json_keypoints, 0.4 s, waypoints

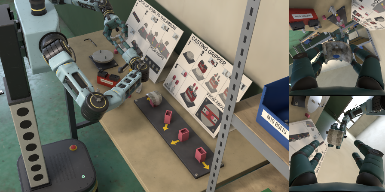R 410 -96 1090, -1 100 1, -64 -1 77, 83, tips 19 -50 131, 19 50 131, -19 50 131, -19 -50 131. L 413 1 1086, -1 -97 -26, 88 -13 46, 60, tips 19 37 131, 19 -39 131, -19 -40 131, -19 37 131. Base. Camera -111 -1570 2116, 30 70 -65, 93 -37 3
{"right": {"points": [411.7, -215.5, 1088.9, 443.3, -94.9, 1050.1, 377.5, -96.2, 1129.7], "thumb": [18.9, -49.8, 130.7], "index": [18.6, 49.6, 131.2], "middle": [-18.6, 50.0, 131.1], "ring": [-18.6, -49.8, 131.2]}, "left": {"points": [414.3, 116.8, 1116.6, 447.9, -4.5, 1104.2, 377.8, 6.2, 1067.3], "thumb": [18.8, 36.8, 130.5], "index": [18.6, -39.4, 131.0], "middle": [-18.6, -39.6, 131.0], "ring": [-18.6, 36.7, 130.6]}, "base": [0.0, 0.0, 0.000]}

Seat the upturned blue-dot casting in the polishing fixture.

{"right": {"points": [411.6, -215.3, 1088.9, 443.2, -94.7, 1050.2, 377.4, -96.1, 1129.7], "thumb": [18.8, -50.1, 131.1], "index": [18.6, 50.2, 131.2], "middle": [-18.6, 50.1, 131.0], "ring": [-18.6, -50.2, 131.0]}, "left": {"points": [410.4, 79.5, 1091.0, 435.8, -40.4, 1111.6, 385.7, -40.5, 1070.0], "thumb": [18.7, 12.7, 125.1], "index": [18.6, 0.4, 119.9], "middle": [-18.6, -1.1, 120.0], "ring": [-18.6, 1.7, 120.0]}, "base": [-0.1, 0.0, 0.000]}
